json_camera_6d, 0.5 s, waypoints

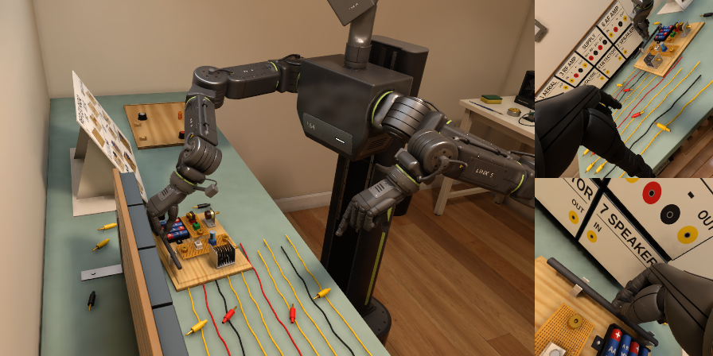R -237 128 1016, -7 87 48, -88 18 -45, 0, tips 13 41 102, 19 41 105, 5 41 104, -8 34 54, -18 33 49. L 188 103 876, -8 87 48, 97 -4 24, 60, tips 13 11 103, 13 -88 104, 5 -36 62, -9 -33 56, -18 -33 51. Base. Camera 679, 8 -87 -48
{"right": {"position": [-0.237, 0.128, 1.016], "rotation": [0.477, 0.454, -0.753, -0.876, 0.178, -0.448], "gripper": 0.000, "thumb": [0.013, 0.041, 0.102], "index": [0.019, 0.041, 0.105], "middle": [0.005, 0.041, 0.104], "ring": [-0.008, 0.034, 0.054], "little": [-0.018, 0.033, 0.049]}, "left": {"position": [0.188, 0.103, 0.876], "rotation": [-0.228, -0.488, 0.842, 0.970, -0.044, 0.238], "gripper": 0.060, "thumb": [0.013, 0.011, 0.103], "index": [0.013, -0.088, 0.104], "middle": [0.005, -0.036, 0.062], "ring": [-0.009, -0.033, 0.056], "little": [-0.018, -0.033, 0.051]}, "base": [0.000, 0.000, 0.000]}

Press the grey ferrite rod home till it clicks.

{"right": {"position": [-0.238, 0.141, 1.024], "rotation": [0.477, 0.454, -0.753, -0.876, 0.181, -0.446], "gripper": 0.000, "thumb": [0.013, 0.048, 0.098], "index": [0.020, 0.037, 0.103], "middle": [0.004, 0.038, 0.102], "ring": [-0.008, 0.034, 0.050], "little": [-0.017, 0.033, 0.045]}, "left": {"position": [0.189, 0.102, 0.876], "rotation": [-0.228, -0.488, 0.843, 0.970, -0.044, 0.238], "gripper": 0.060, "thumb": [0.013, 0.010, 0.103], "index": [0.013, -0.089, 0.104], "middle": [0.005, -0.036, 0.063], "ring": [-0.008, -0.033, 0.056], "little": [-0.018, -0.033, 0.050]}, "base": [0.000, 0.000, 0.000]}
